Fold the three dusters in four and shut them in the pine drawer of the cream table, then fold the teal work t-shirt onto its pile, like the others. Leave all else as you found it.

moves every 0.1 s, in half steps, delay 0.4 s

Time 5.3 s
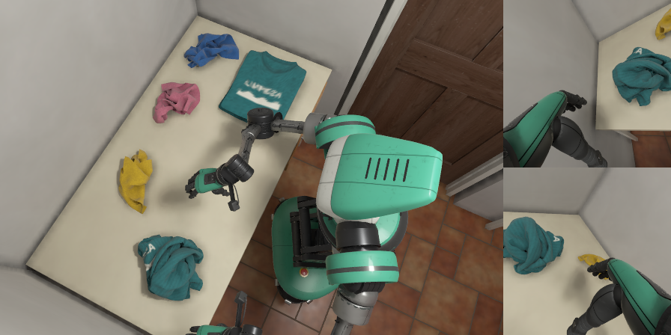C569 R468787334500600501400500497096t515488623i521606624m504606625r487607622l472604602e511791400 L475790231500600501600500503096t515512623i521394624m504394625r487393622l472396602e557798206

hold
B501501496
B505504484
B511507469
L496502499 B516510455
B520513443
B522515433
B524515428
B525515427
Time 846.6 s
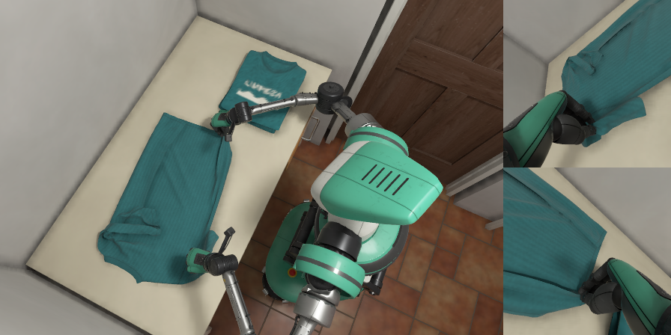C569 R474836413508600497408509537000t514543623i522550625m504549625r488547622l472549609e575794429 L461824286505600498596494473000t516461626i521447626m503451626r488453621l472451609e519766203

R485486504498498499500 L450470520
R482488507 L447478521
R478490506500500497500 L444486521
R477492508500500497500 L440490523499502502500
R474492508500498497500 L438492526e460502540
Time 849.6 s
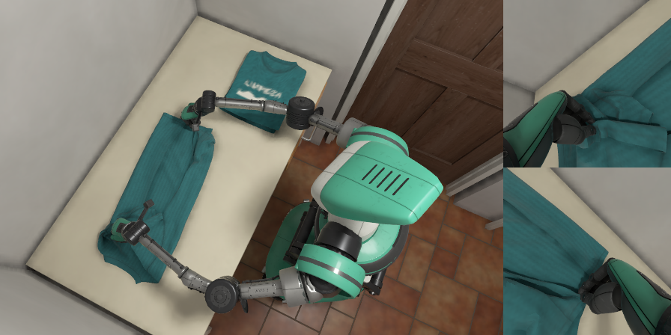C569 R446839421515599495406516530000t514543623i522550625m504549625r488547622l472549609e546787408 L394836311508600497593492465000t516461626i521447626m503451626r488453621l472451609e483782256

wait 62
R503500500t505529485i497481491m501493496r500502500l499501500 L500500500t504462480i498521490m502509494r500499501l500498500
R504502501t502512494i499496497m500503498r499510501l499506501 L497502500t501480491i499507496m501497498r499491501l499493501
R504504501t501490500i501513500m500514500r499523502l499517501 L496502502500498500500t499506498i500490499m500486500r500484501l498481501
R504506501502500501500t501478502i499519501m500519501r499524501l500519500 L495504504t499518499i500484499m499482500r500483500l500481500
R506506502t502475502i498518499m500516500r501514499l501516499 L495504504t499522500i500483499m499485500r501489499l501488499
R507506500t500486501m500510500r501504498l501509499 L496504502t500514501i500490500m500490500r500491499l501493499
R507504500t500496500i500503499m500503500l501505500 L497502500500500503500t500504500i500498500m500496500r500494500l501495499
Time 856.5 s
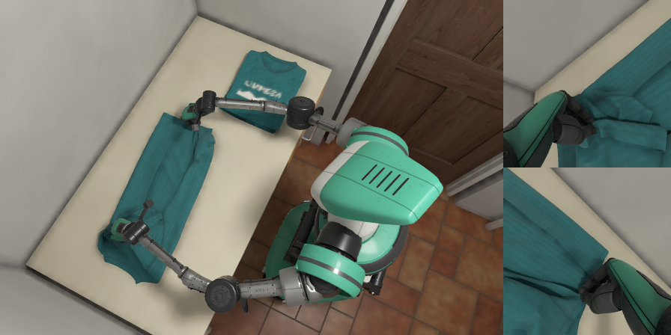C569 R446839421515599495406516530000t514544623i522551626m504551625r487550622l472551609e546787409 L394836311508600497593492465000t516460625i521445626m505449625r487450622l472448610e483782257

R504504501t500501500 L497502500
R503500500502500501500l500501500
L500500500r500499500
hold
R500500500
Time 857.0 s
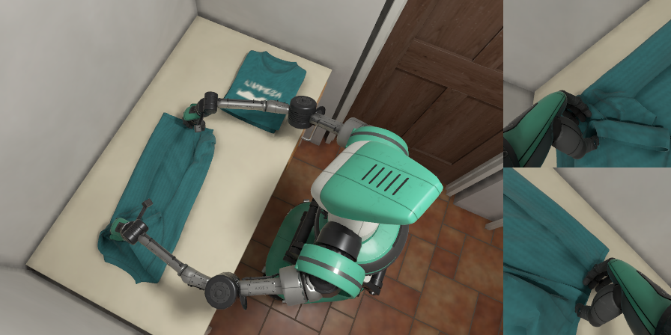C569 R447841422514599496406515530036t515521624i521572625m504572625r487572622l472573609e548789410 L393837312507600498594493466036t515479624i521428625m504429625r487430621l472428609e483782259

hold
hold
R498492506499500502500 L488494506500500503500
R496484512499500504500 L478488513502502504500
R498474516500502507500 L478476519502504507500
R502466517501502508500 L484466518503506510500
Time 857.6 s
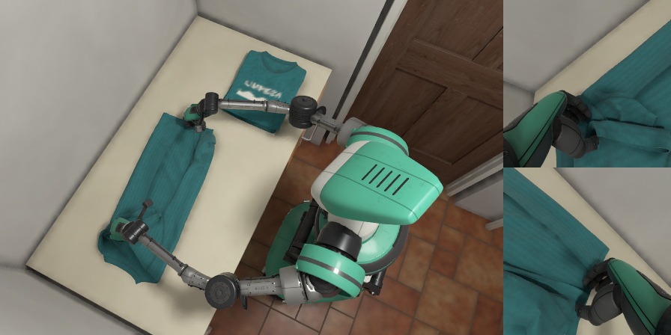C569 R448841422514599496406514531034t515522624i521571625m504571625r487572621l472574609e549789411 L392838312507600498594493466035t515478624i521429625m504429625r487428622l472426609e483782259

R513456512503502510500e526492535 L495454516504506508500
R520452507503502510500 L505448516504508505500
R525452504503504510500 L511442518501508506500
R524454501504504508500 L512442524501508506500
R526458499502504507500 L515448526502510504500
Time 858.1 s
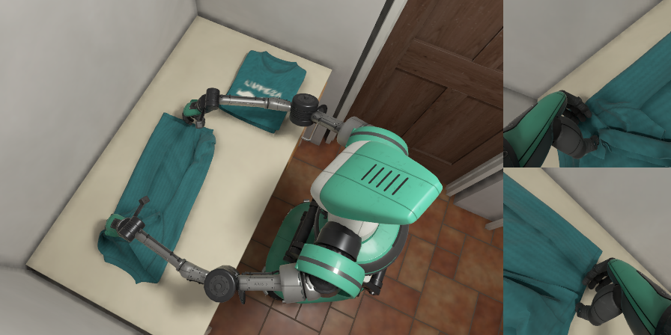C569 R447837424510599496406511531034t515522624i521571625m504571625r487572621l472574609e551788413 L388834315503600499593497464035t515478624i521429625m504429625r487428622l472426609e482781264

R525460496501504506500 L515454526503512502500
R526462492502506504500 L520458527502516501500
R527464490500506503500 L524462531500518500500
R531466488500506503500 L529464534500518500500e500484497
R534468488500506503500 L532466537502516501500
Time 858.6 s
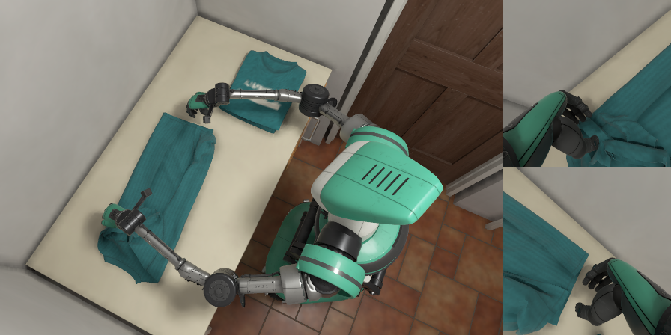C569 R453824426500600500406501535034t515522624i521571625m504571625r487572621l472574609e560787422 L390819321497600501590503457034t515478624i521429625m504429625r487428622l472426609e482777261

R536468485502508501500 L535468536502516501500
R536470485502508501500 L538472536500518500500
R531478486 L533478532500514500500
R523486490499502502500 L525486524501510498500
R512492494 L513494512
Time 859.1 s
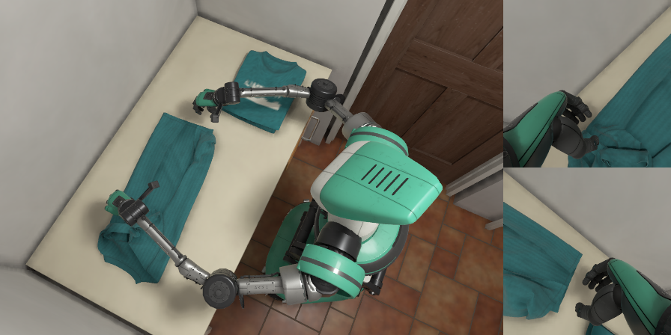C569 R460815424496600501408496540034t515522624i521571625m504571625r487572621l472574609e567786427 L397809330496600502582505444034t515478624i521429625m504429625r487428622l472426609e482774260

L505498504500502500500
hold
hold
hold
hold
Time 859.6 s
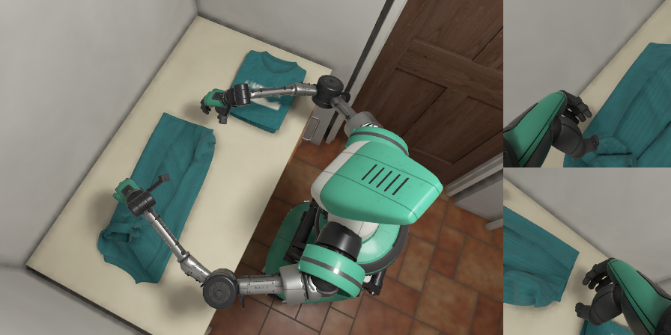C569 R467809421494600502410494544034t515522624i521571625m504571625r487572621l472574609e572786430 L404804337496600503576505435034t515478624i521429625m504429625r487428622l472426609e482773260

R498498496 B501500499
R496500489 B502499497
R493500482500498500500 B502498494
R491500476500496500500e488494496 B503497491
R492498471500496500500 B505496489
R489500464500494500500 B506496487
R484502458500494500500 B507495485
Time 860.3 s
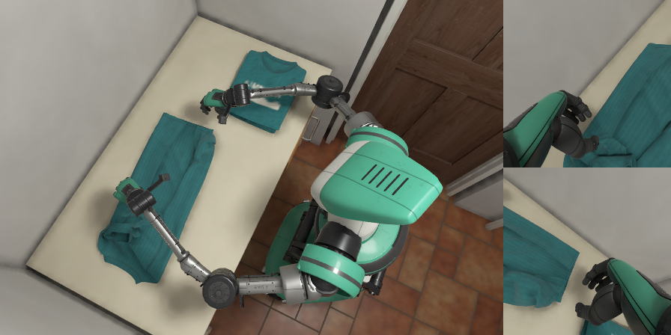C569 R467809420495600502410494544034t515522624i521571625m504571625r487572621l472574609e571786430 L404804338496600503575505434034t515478624i521429625m504429625r487428622l472426609e481773261

R481500451500494500500 B508494483
R481498448500492500500 B509494482
R482500447500492500500 B509494480
R480500440500490500500 B509493479
R478500436500490500500 B510492478
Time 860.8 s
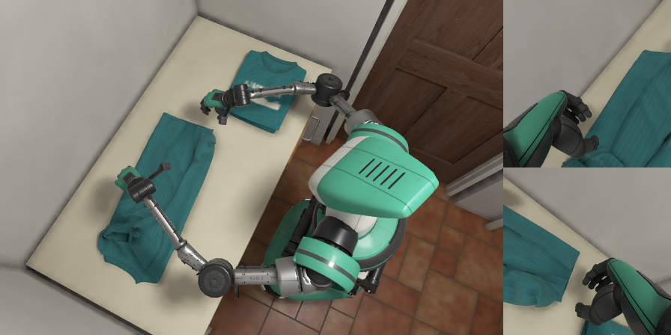C569 R467809420495600502410495544034t515522624i521571625m504571625r487572621l472574609e571786432 L404804348496600503573505432034t515478624i521429625m504429625r487428622l472426609e478773268

R478498436500490500500 B511492477
R478500436500490500500e467494480 B511492476
R477500433500490500500 B511492476
R479498432500490500500 B511492476
R477498433500490500500 B510492476
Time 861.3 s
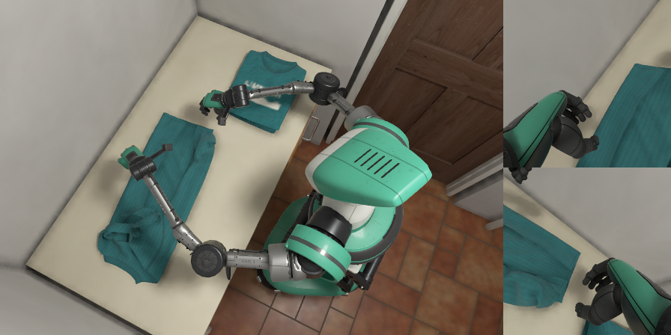C569 R466809419495600502410495543034t515522624i521571625m504571625r487572621l472574609e569787434 L405804368497600503567505426034t515478624i521429625m504429625r487428622l472426609e472773282

R478498436499492502500 B510492476
R479498437499492502500 B510492477
R480500440500490500500 B510492479
R482500444500490500500 B509493480
R484498448500492500500 B509494481
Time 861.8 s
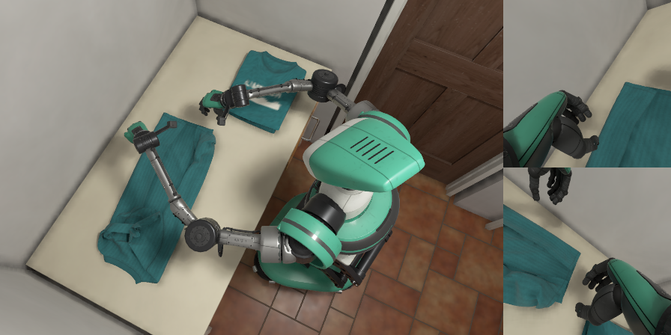C569 R466809420495600502410495543034t515522624i521571625m504571625r487572621l472574609e568786437 L407805391497600504560505420034t515478624i521429625m504429625r487428622l472426609e467773300

R485500454500494500500e478494486 B508495483
R485498456500494500500 B507495485
R488498463 B505496487
R492498471500496500500 B505496490
R494500478500496500500 B504497492
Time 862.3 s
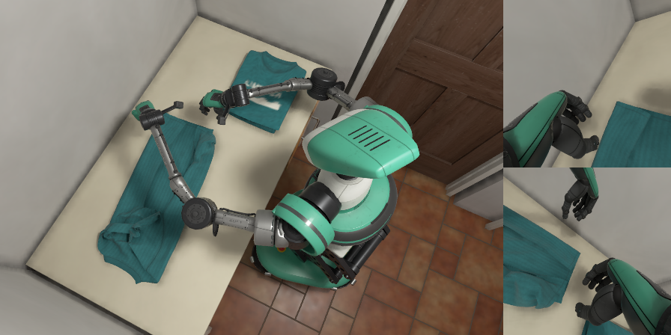C569 R466809420495600502410495543034t515522624i521571625m504571625r487572621l472574609e567787439 L412805411497600504554505416034t515478624i521429625m504429625r487428622l472426609e464773315

R495498484 B503498494
R497500490 B501499496
R499498494
hold
hold
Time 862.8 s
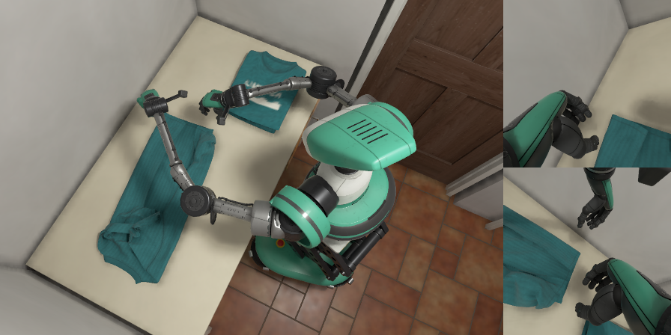C569 R466809420495600502410495543034t515522624i521571625m504571625r487572621l472574609e567786440 L414804421497600504550505414034t515478624i521429625m504429625r487428622l472426609e462773324

hold
R495506496500496500500t500498500i500502500m500502500r500502500l500502500 L499510504500498500500t500502500i500498500m500498500r500498500l500498500
R490514493498492499500t500492500i500508500m500508500r500508500l500508500 L500522507498494499500t500507500i500492500m500492500r500492500l501494500
R484524488500486497500t500491500i500509500m500509500r500509500 L500536510498492499500t500508500i500491500m500491500r500492500l501494500
R481532486500484497500m500506500l500506500 L499544514498490499500i500494500m500494500r500494500l500495500
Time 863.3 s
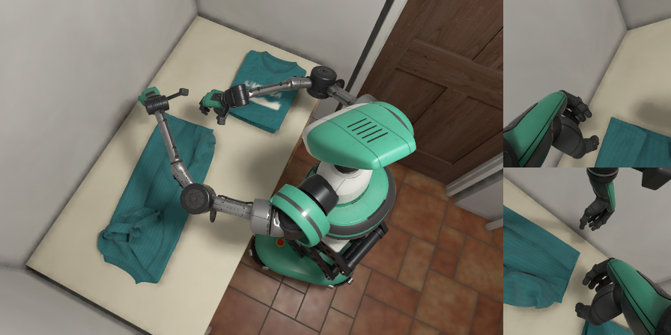C569 R466809420495600502410495544034t515522624i521571625m504571625r487572621l472574609e567786440 L415804424497600504550505413034t515478624i521429625m504429625r487428622l472426609e462773325

R479536484500482497500 L499550514497488498500l500496500
R481538486500482497500 L499550514497486498500
R484540488500482497500 L499548512498488499500l500499500
R487540488498482499500 L501548508498488499500
R489542492498482499500 L501550506498488499500
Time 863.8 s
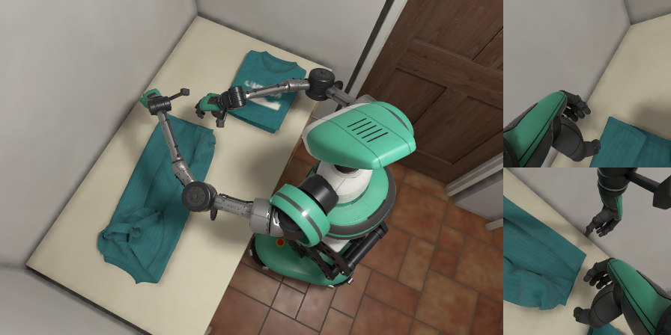C569 R463814418497600501407497536051t515514624i521580625m504580625r487580621l472582609e565787438 L415811426498600503554503416050t515486624i521420625m504420625r487420622l473420609e463776328

R490544493500484497500 L502550507497490500500
R490546493500488497500 L504550505498492499500
R492546491498490499500 L502548504498494499500
R494550495500492500500 L503550502498494499500
R495550496500492500500 L502548501498494499500e508510513
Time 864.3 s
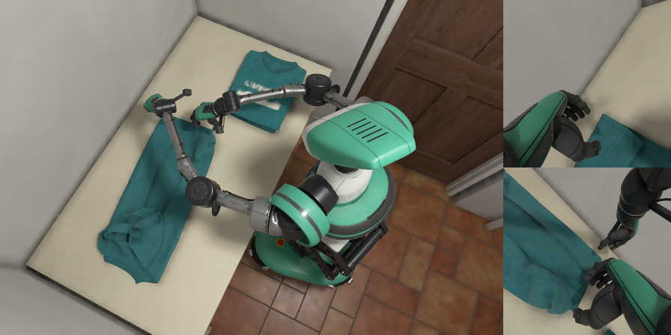C569 R459825414500600500402500519052t515513624i521580625m504580625r487581621l472583609e563791435 L415825429500600500564500423052t515486624i521420625m504420625r487419622l473417609e466780333

R496542495500494500500 L502540501498496499500
R497528498500494500500 L500528500500496500500
R500516500 L500516500
hold
hold
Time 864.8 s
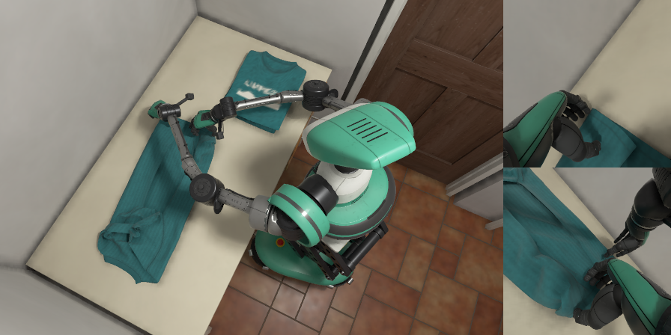C569 R457838413502600500400502509052t515513624i521580625m504580625r487581621l472583609e562795431 L415839429502600498568498427052t515486624i521420625m504420625r487419622l473417609e468784336

hold
hold
hold
R500500500 L501500498
R500504500 L501504498
R501508498 L501508498
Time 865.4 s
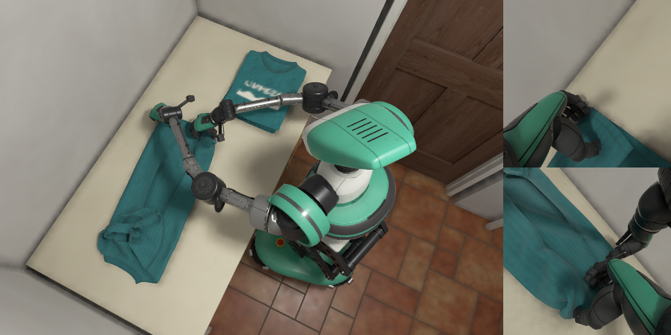C569 R456842413502600500400502507052t515513624i521580625m504580625r487581621l472583609e562797430 L415842430502600498570498428052t515486624i521420625m504420625r487419622l473417609e469785337

R501508498 L500508500
R500508500 L500508500
R500510500 L500510500
R503508500500500497500 L500512500
R502508501 L500512500
R500510500i500499501
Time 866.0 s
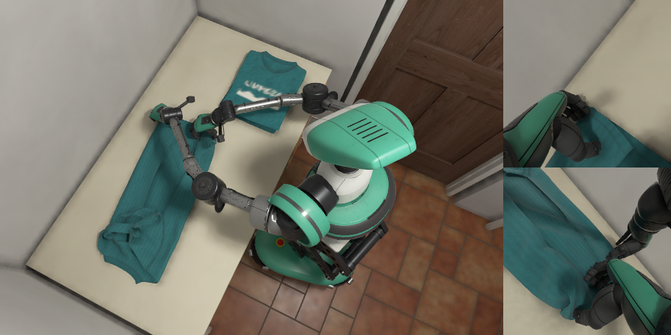C569 R456843412502600500400502507052t515513624i521580625m504580625r487581621l472583609e562797430 L415844430502600499570498428052t515487624i521420625m504420625r487419622l473417609e469786337

L501512498
hold
Rt499500500
Li500499501
Lt500500501
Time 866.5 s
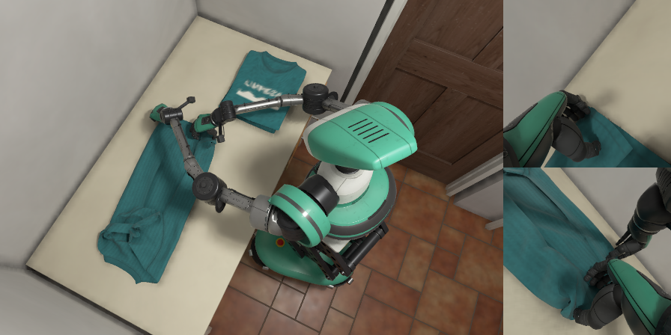C569 R456844412502600500400502507052t515513624i521580625m504580625r487581621l472583609e562797430 L415844430501600499570499428051t515487624i521420625m504420625r487419622l473417609e469786337

Rm500501501 L500514500
R502512501500500497500 Li501498500
Lm500499500
Rt500500501
hold
Rt500505500i500494499m500495500r500495500l500496500 Lt500496499i500504500m500504500r500505500l500506500
Li500505500
R499510502t500505499i500495500m500495500r500495500l500496500 L501512498t500495499m500505500r500505500l500506500
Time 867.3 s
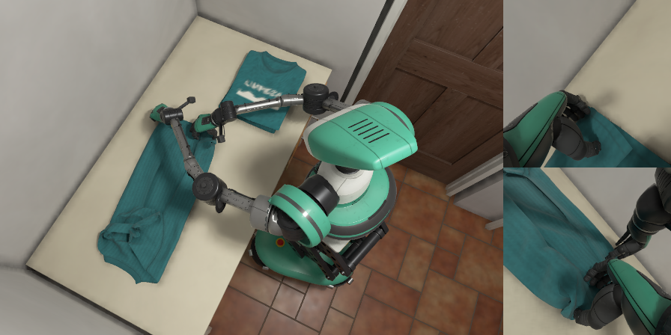C569 R456844412501600500400501507052t515513625i521580626m504580625r487581621l472583609e563798430 L415844430501600500570499428052t515487625i521420625m504420625r487419622l473417609e469787337

Rt500505499i500496500m500495500r500495500l500496500 L500512497t500496500i500505500m500504500r500505500l500506500
R502510501t500504500i500495500r500495500l500496500 Lt500496500m500504500r500505500l500506500
Rt500503500i500495500m500496500r500495500l500496500 L500512497495500496500t500496500i500505500m500504500r500505500l500505500
Rt500503500i500495500m500496500r500495500l500496500 Lt500496500i500505500m500504500r500505500l500505500
Rt500504500i500495500m500496500r500495500l501495500 Lt500496500m500504500r500505500l500505500
R502512501499500494500i500495500m500496501r500495500l501495500 Lt500496500i500505500m500505500r500505500l500505500
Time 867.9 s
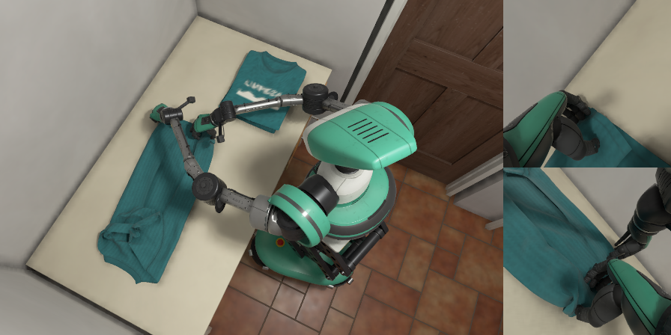C569 R456844412501600500400501507041t515520624i521575625m504575625r487573622l472577609e562798430 L415844430501600500570499428043t515482624i521424625m504425625r487427622l473427609e469787337

Rt500504500i500494500m500496501r500495500l500495500 L501514496t500495500r500505500l500505500
Rt500504500i500494500m500496500r500495500l500495500 Lt500495500i500504500m500505500r500505500l500505500
Rt500504500i500494500m500495500r500495500l500495500 Lt500495500i500504500m500505500r500505500l500505500
R503512502t500504500i500493499m500495500r500495500l500494500 L500514497495500496500t500495500i500504500m500505500r500506500l500505500
R503512502499500494500t500504500i500492499m500495500r500495500l500494500 Lt500494500i500504500m500505500r500506500l500505500
